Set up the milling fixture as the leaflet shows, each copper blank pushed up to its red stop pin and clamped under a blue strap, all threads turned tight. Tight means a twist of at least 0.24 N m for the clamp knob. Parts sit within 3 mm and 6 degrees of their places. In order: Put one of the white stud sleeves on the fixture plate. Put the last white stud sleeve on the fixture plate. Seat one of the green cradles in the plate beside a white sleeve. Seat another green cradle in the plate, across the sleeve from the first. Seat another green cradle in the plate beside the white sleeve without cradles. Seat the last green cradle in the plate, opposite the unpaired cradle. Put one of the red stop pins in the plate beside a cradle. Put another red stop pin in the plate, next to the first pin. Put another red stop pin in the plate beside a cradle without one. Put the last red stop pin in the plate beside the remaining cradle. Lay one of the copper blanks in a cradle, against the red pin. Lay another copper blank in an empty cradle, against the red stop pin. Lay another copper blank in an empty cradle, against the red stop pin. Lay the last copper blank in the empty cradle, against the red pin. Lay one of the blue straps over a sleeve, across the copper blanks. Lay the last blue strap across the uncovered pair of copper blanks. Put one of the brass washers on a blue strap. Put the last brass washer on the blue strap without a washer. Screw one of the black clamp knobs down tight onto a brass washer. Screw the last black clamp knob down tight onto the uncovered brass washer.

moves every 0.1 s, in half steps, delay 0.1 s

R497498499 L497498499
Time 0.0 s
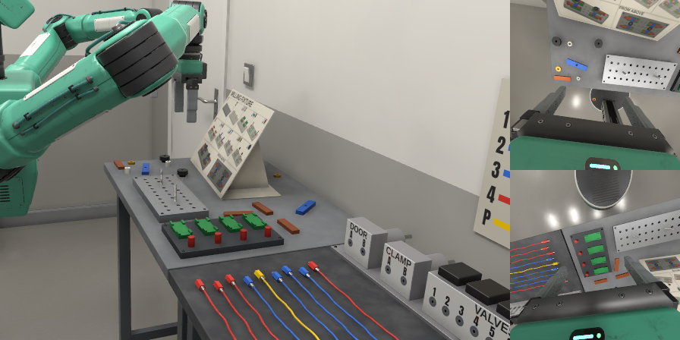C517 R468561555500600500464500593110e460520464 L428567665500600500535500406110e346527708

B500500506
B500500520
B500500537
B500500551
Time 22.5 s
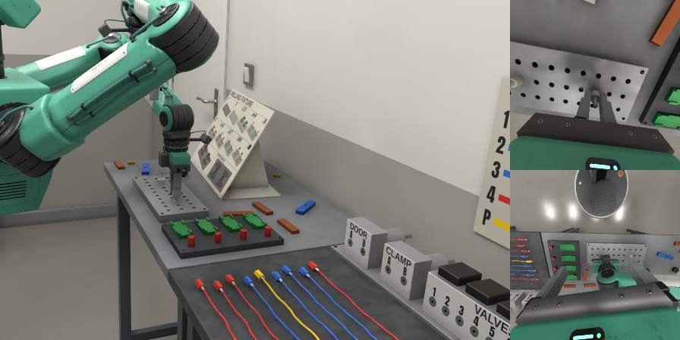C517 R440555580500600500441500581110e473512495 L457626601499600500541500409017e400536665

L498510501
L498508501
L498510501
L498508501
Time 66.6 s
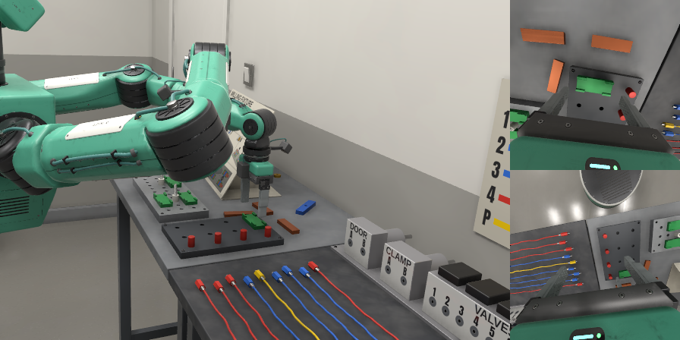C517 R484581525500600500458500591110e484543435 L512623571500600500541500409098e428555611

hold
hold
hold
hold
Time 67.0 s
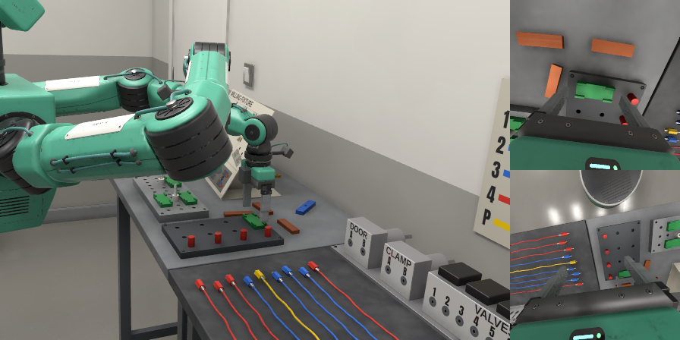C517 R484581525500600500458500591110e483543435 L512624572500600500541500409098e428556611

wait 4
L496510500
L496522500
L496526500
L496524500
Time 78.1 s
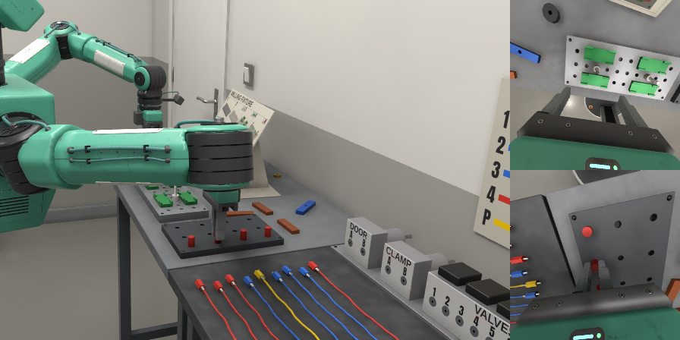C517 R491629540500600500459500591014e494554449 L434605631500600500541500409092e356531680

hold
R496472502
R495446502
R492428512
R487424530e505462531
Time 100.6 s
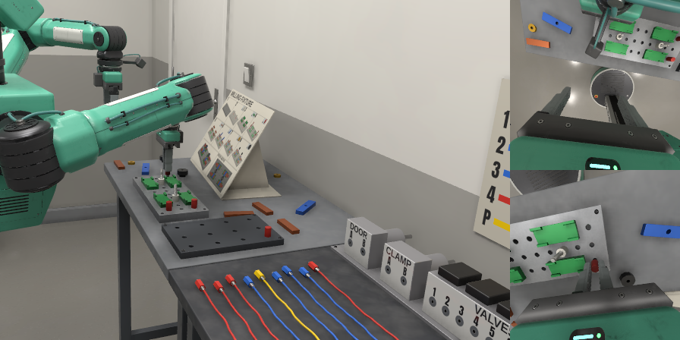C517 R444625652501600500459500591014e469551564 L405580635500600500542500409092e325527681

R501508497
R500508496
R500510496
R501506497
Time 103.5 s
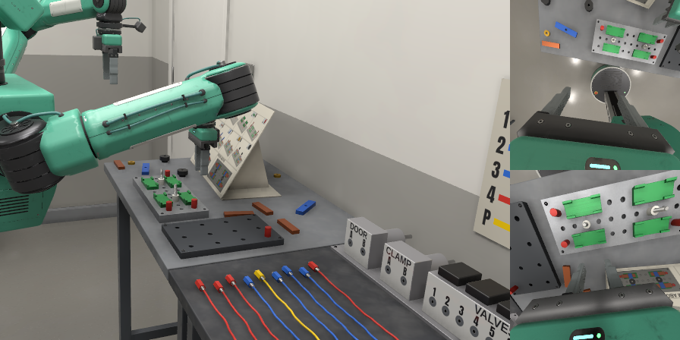C517 R477611605500600500459500591036e496539516 L405555635500600500542500409092e324519677

R559498415e521506412
R559498415e515506415
R558498413e511508415
R556498414e508512414
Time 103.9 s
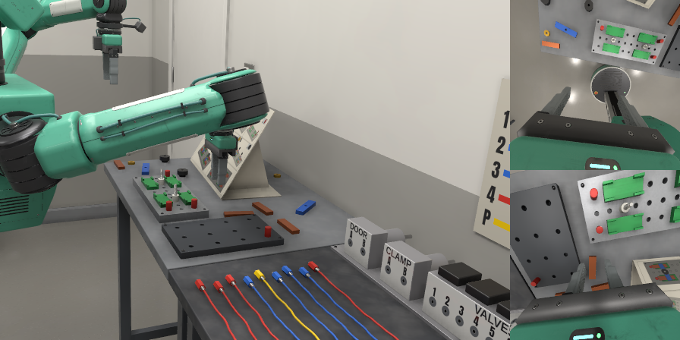C517 R490611587500600500459500591036e500540495 L405555635500600500542500409092e324519677

R556498414e504512415
R559498415e500512419
R557498416e496514421
R557500416499500498500e493516424
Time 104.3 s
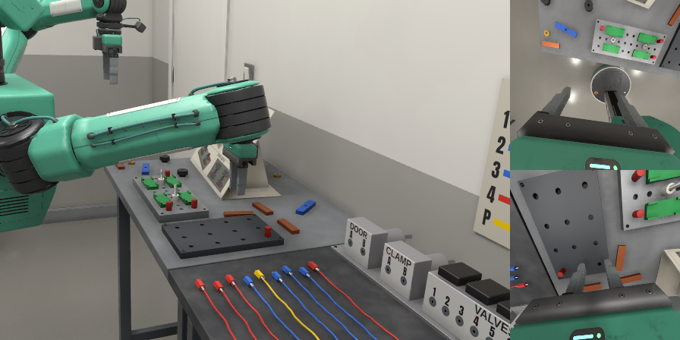C517 R502611571499600500459500591036e500542481 L405555635500600500542500409092e324519677

R560504417e491518430
R559512424e491520440
R552532449
R542548477
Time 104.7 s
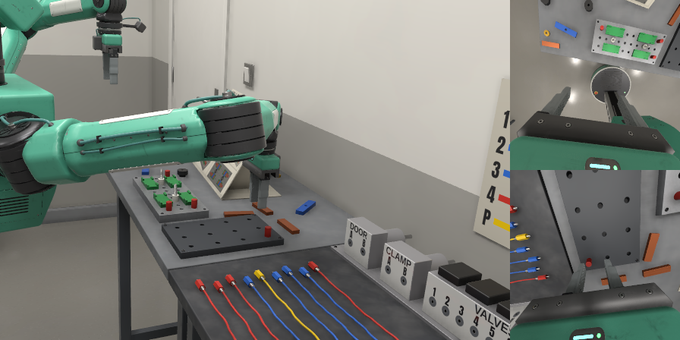C517 R516615553500600500459500591036e498547463 L405554634500600500542500409092e324519677

R529546496
R519532503
R505514502
hold
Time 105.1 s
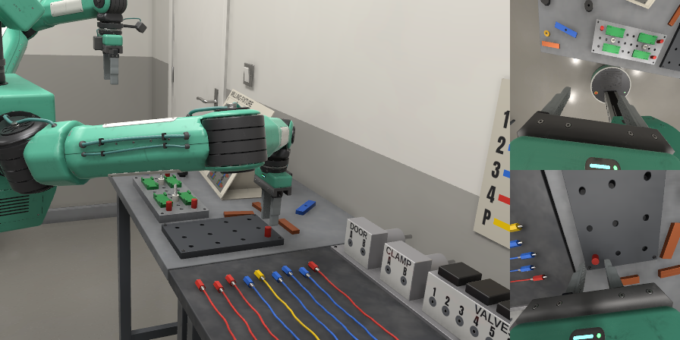C517 R521623553500600500459500591036e499551464 L405555635500600500542500409092e324519677

R497498499
hold
hold
hold
R496498502
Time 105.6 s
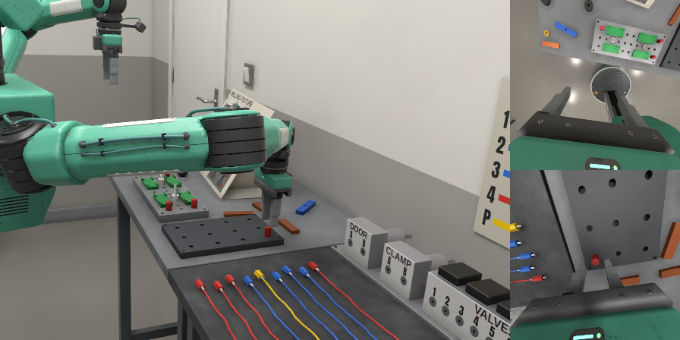C517 R521623553500600500459500591036e499551464 L405555635500600500542500409092e324519677

hold
R496498502
hold
hold
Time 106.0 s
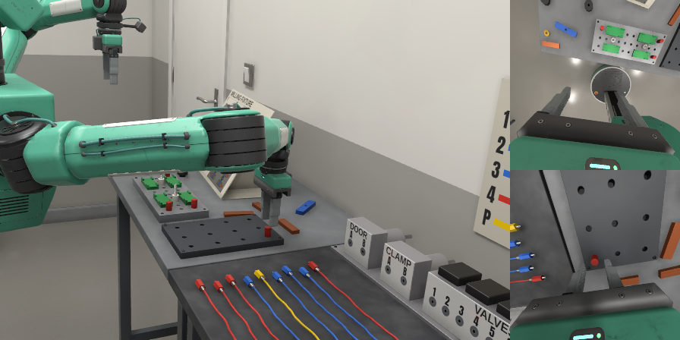C517 R521623553500600500459500591036e499551464 L405555635500600500542500409092e324519677

hold
R497508499
R495520498
R497524497
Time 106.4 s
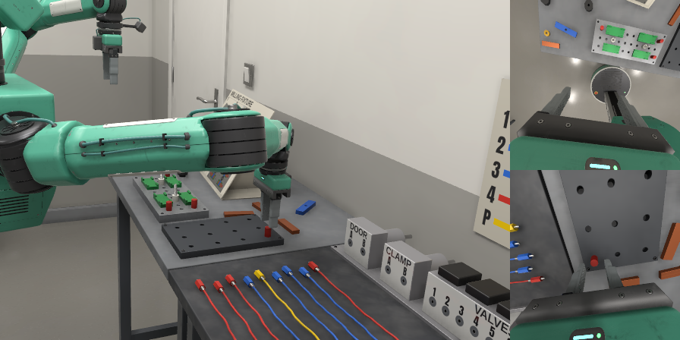C517 R520625553500600500459500591036e499552465 L405555635500600500542500409092e324519677

R497520499
R497512499
hold
hold
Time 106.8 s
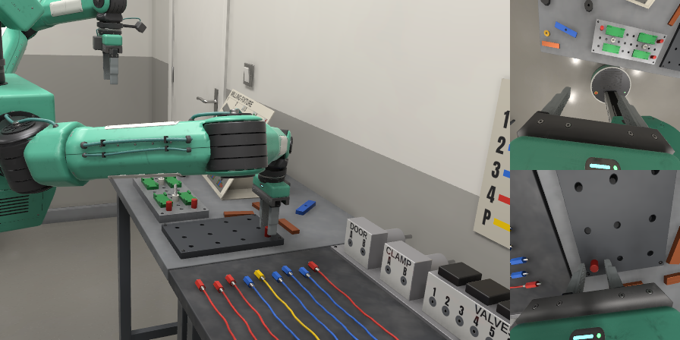C517 R520628553500600500459500591036e500553465 L405555635500600500542500409092e324519677

R497496499500500500471
hold
R500498500
hold
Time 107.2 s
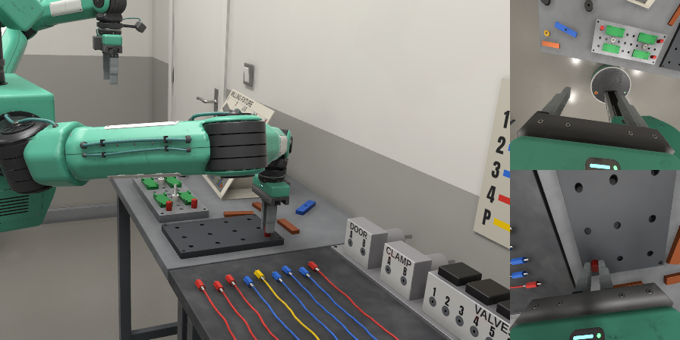C517 R520628553500600500459500591014e500553465 L405555635500600500542500409092e324519677

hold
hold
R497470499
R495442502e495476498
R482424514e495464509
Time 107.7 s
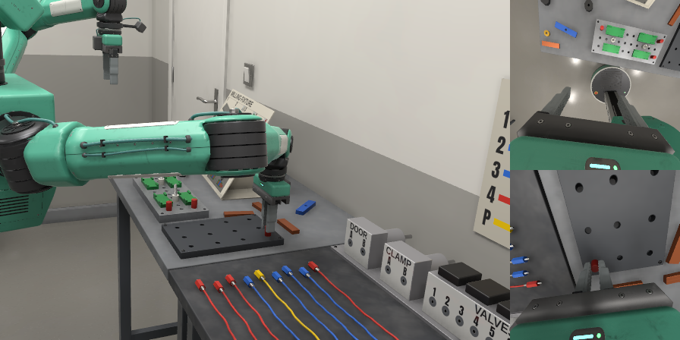C517 R520626553500600500459500591014e499552464 L405555635500600500542500409092e324519677

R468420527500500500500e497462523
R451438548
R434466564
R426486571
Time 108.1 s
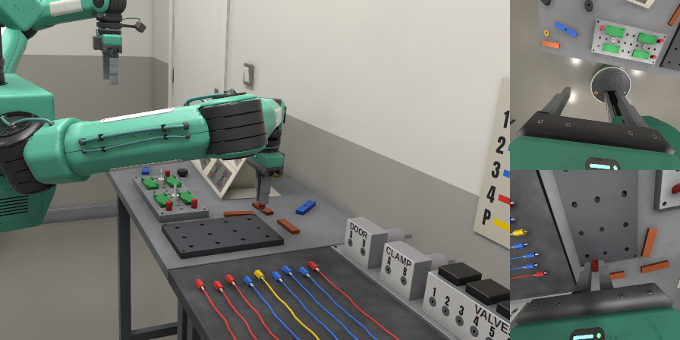C517 R512610561500600500459500591014e499544472 L405554634500600500542500409092e324519677

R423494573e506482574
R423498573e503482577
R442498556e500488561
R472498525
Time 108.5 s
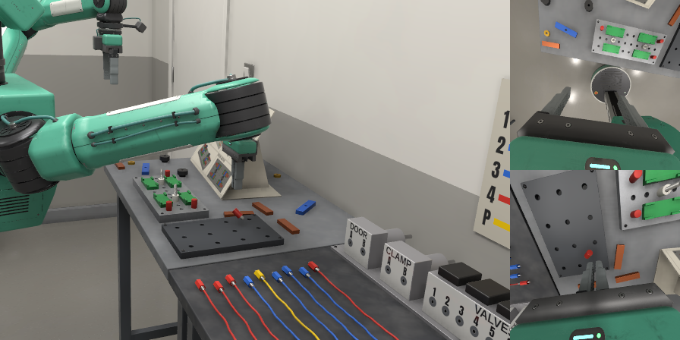C517 R496609577500600500459501591005e500540487 L405555635500600500542500409092e324519677

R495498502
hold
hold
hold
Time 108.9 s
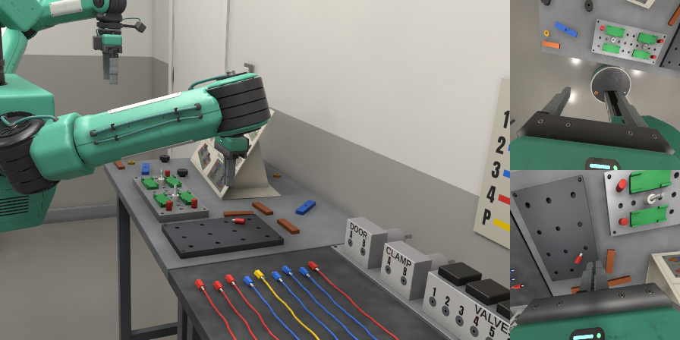C517 R495609579500600500459500591005e500540487 L405554634500600500542500409092e324519677

hold
R497498499500500500540
R499498498500500500540
R499498498500500500540
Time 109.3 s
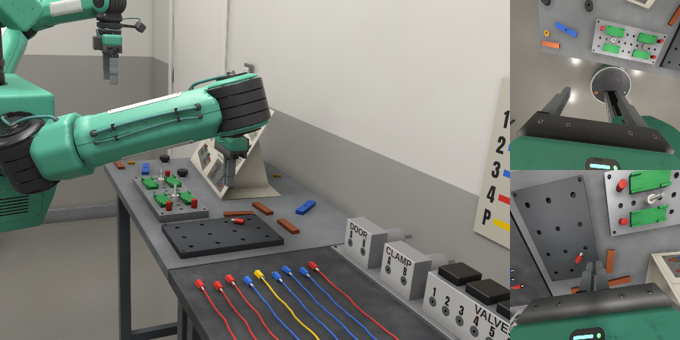C517 R494609579500600500459500591015e500540487 L405555635500600500542500409092e324519676

hold
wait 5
R498498496
hold
hold
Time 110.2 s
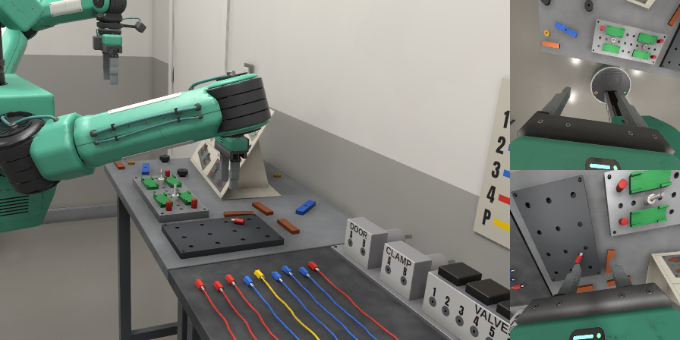C517 R495609579500600500459500591055e500540487 L405555635500600500542500409092e324519677

hold
R500504496501526506483
R503506492501554513500
R505508491502562514500
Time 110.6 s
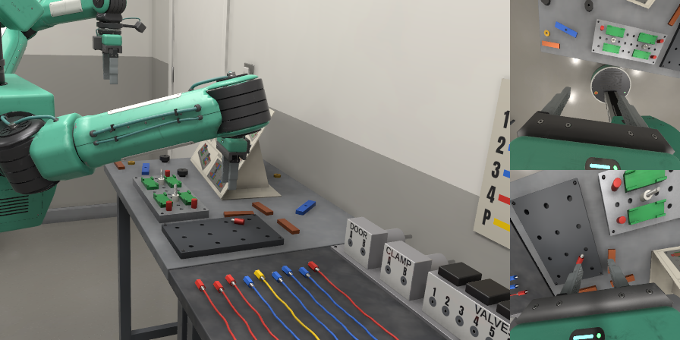C517 R495610578495600501478498598038e500541486 L405555635500600500542500409092e324519677

R503506492501562517500e501506488
R501506493497562519500
R502506495496562517500
R502508495494560516500
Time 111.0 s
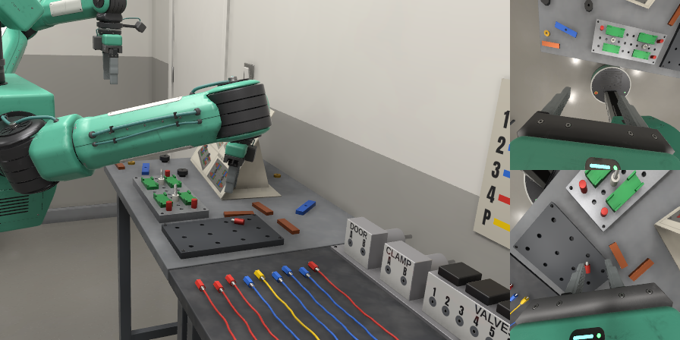C517 R496612577484599504525500597038e500542483 L405555635500600500542500409092e324519677

R503506492492560517500
R503506492491560519500e500502496
R503506492489560520500
R504504494486558519500
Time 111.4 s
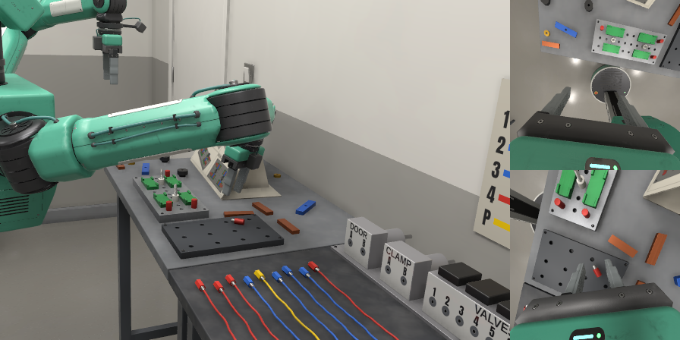C517 R497614576473596507565513575038e500543481 L405555635500600500542500409092e324519677

R501506493485558520500
R503506492483558521500
R503506492483558521500e501502502
R504504494481556521500
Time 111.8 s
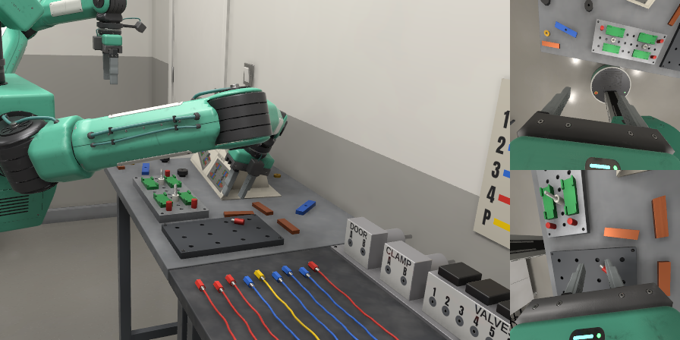C517 R498615574462592510587533537038e501544480 L405555635500600500542500409092e324519677

R502504495478554520500
R501506493477554521500
R503506492475554522500
R503506492475554522500e501500506
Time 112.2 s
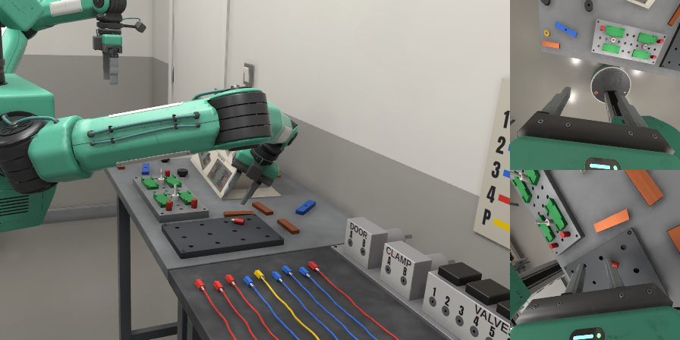C517 R499617573451587512586550492038e501545480 L405555635500600500542500409092e324519677

R504504494473552523500
R502502495471550524500
R503506492469550524500
R503506492469550524500e505520502
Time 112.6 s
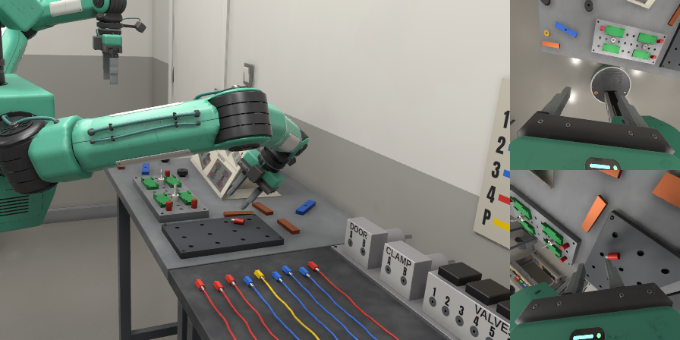C517 R500618572443581514568557454038e501545480 L405555635500600500542500409092e324519677

R503504492467548523500
R503504492465546524500
R504504494463546525500e506522508
R504504494463544525500e508534503
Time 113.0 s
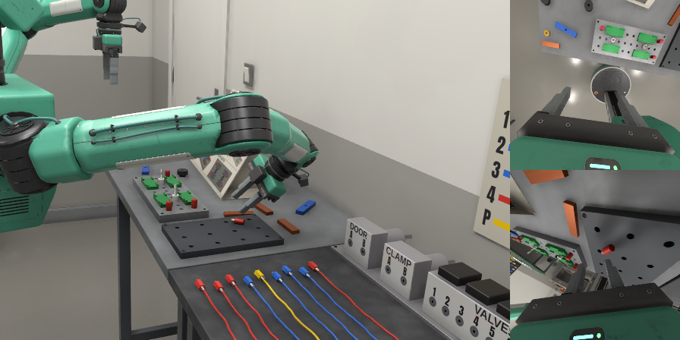C517 R501619571433573517530547417038e502549481 L405555635500600500542500409092e324519676

R504504494462542528500
R503504492460542528500e505518511
R501504493459540527500e505524507
R503504492458538525500
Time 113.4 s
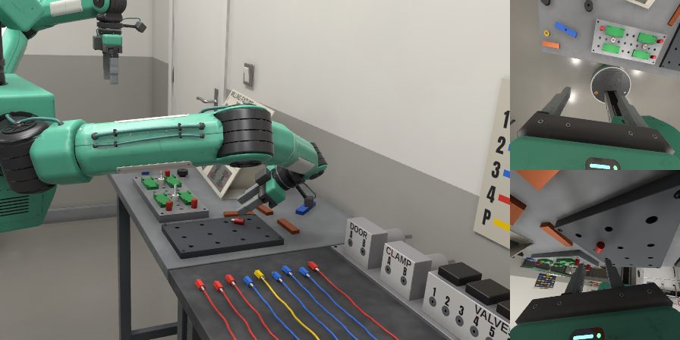C517 R502621569426564519497525403038e502552481 L405554635500600500542500409092e324519676

R504504494460534524500
R503500497474522516500e504518509
R499500498
hold
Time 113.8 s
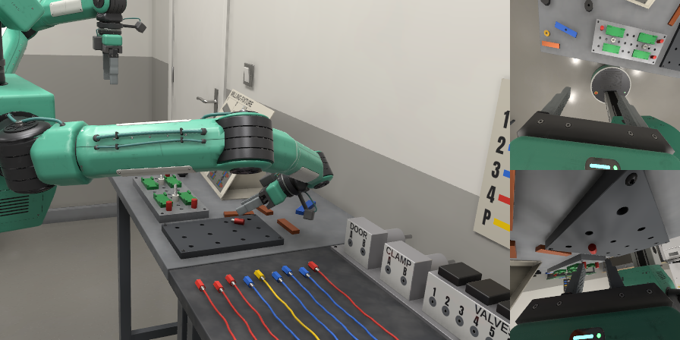C517 R503622569421558520475500403038e503556481 L405555635500600500542500409092e324519677

hold
hold
hold
R497510499
R496522500
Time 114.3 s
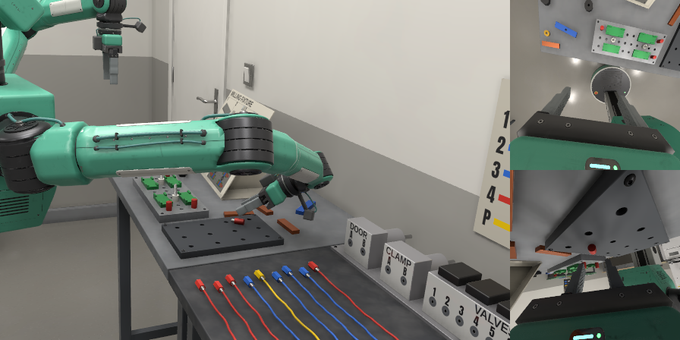C517 R503622569422559520475500403038e503557481 L405555635500600500542500409092e324519676

R496526500
R498522501
R497514499
hold
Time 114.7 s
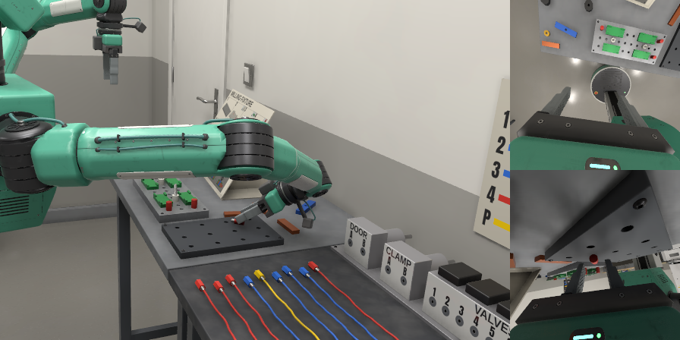C517 R503628569421558520475500403038e504559482 L405555635500600500542500409092e324519676

R497498499
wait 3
R497500499
R497504499
R499508498501500502500
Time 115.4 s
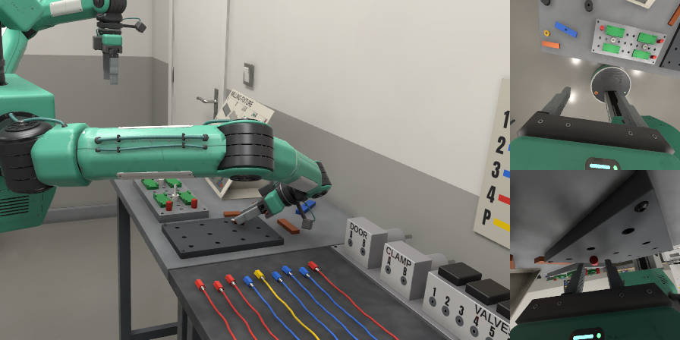C517 R502628569421559520475500403038e504560482 L405555635500600500542500409092e324519676

R499508498
R497506499
hold
hold
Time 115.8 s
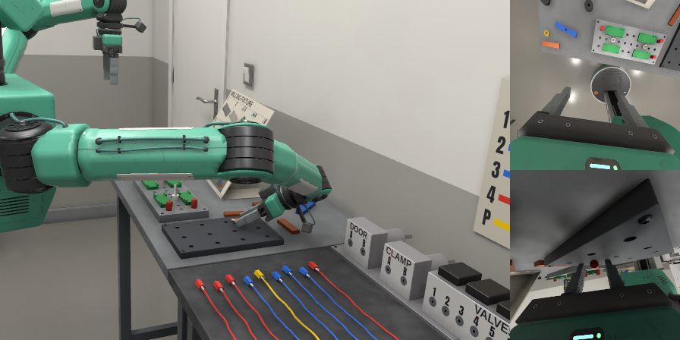C517 R503630569421558521475500403038e504561483 L405555635500600500542500409092e324519676

hold
R499498498500500500469
R500496500
hold
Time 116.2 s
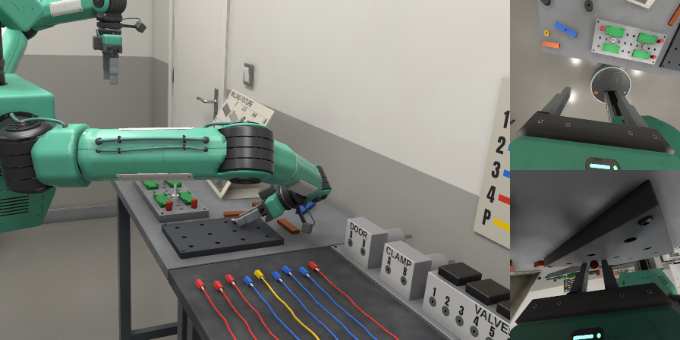C517 R503629569421558520475500403015e504561483 L405555635500600500542500409092e324519676

hold
hold
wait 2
R497470499507496495500
R497442499517492488500e495468485
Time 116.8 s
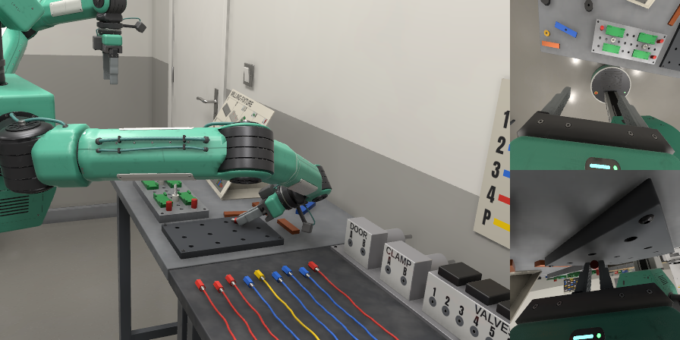C517 R503627569421558521476502403014e504560482 L405555635500600500542500409092e324519676

R493422505530484483500
R484414514540476476500
R468426531544470472500
R450446550546470471500
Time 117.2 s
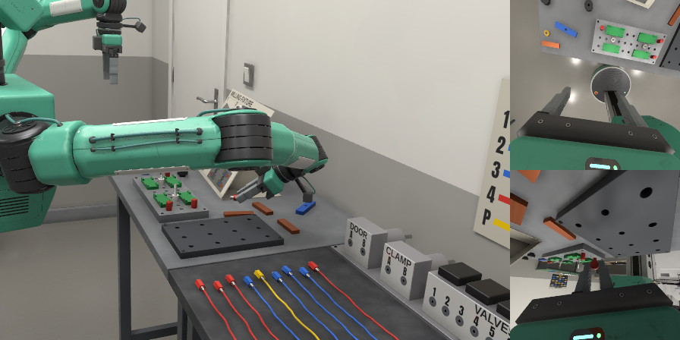C517 R501612571427564525492528404014e502553477 L405554634500600500542500409092e324519676

R436470563545468469500
R429488568543468468500e501492523
R428496571543468468500e503496531
R428498571543468468500e503498538
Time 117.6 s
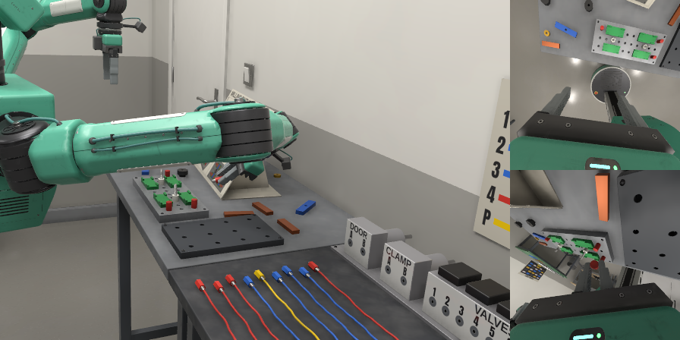C517 R485607587437572531529558424014e502550480 L405555635500600500542500409092e324519677

R428500571540466467500
R429502568539466465500
R429502568537466464500
R430500570536464462500
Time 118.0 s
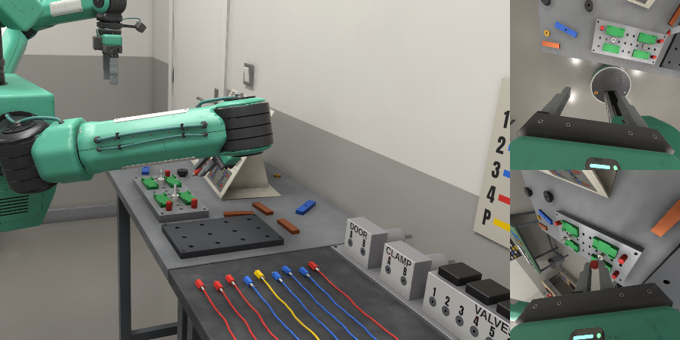C517 R469607603448576538562564455014e502549491 L405555635500600500542500409092e324519677

R428500571536464462500
R427498569533464461500e488480573
R429498568531462460500e482472580
R429500568529462461500
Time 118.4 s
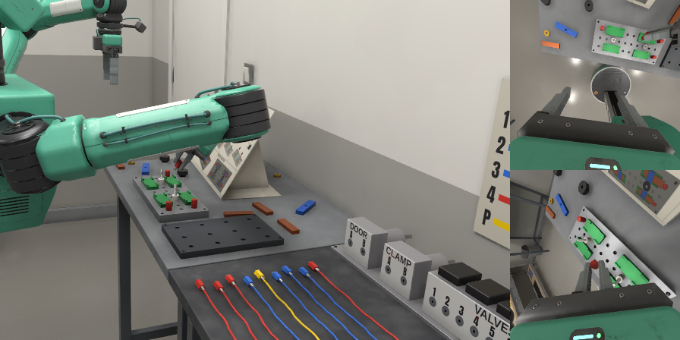C517 R454608619459580544587549492014e500545507 L405555635500600500542500409092e324519676

R430498570529462461500
R430498570528462459500
R431500567527462458500
R432506565524464459500
